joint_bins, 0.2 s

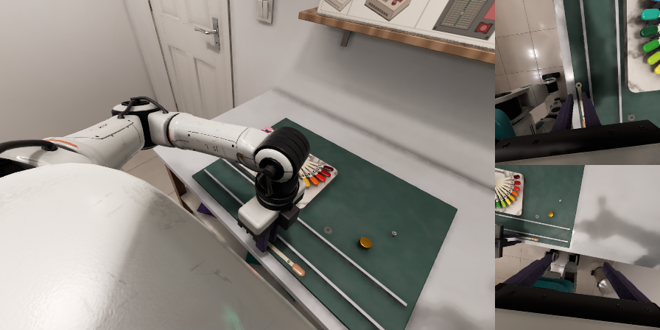R joints 117 42 -79 117 -58 105 -99, 326 -152 301, 0 0 -100, 0 -100 0, 128. L joints 58 48 -69 131 -107 102 166, 313 173 34, -3 1 -100, 100 -4 -3, 21. Torso joints 391. Base. Camera 128 55 501, 50 48 -72, 69 -73 0

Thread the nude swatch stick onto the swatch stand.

128 128 128 128 128 128 128 255 128 129 128 130 124 126 128 42 128 128 128 128
